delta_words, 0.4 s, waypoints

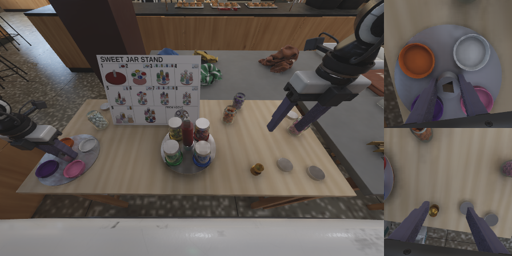R 285 308 240, 0 100 0, 100 0 0, 76. L -503 475 226, 0 100 0, 100 0 -1, 41. Base. Head 0 53. Camera 497, 0 80 60, 100 0 0

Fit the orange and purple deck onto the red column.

L right 4 up 55 tipaway 0 close 10 B499500500 E497498
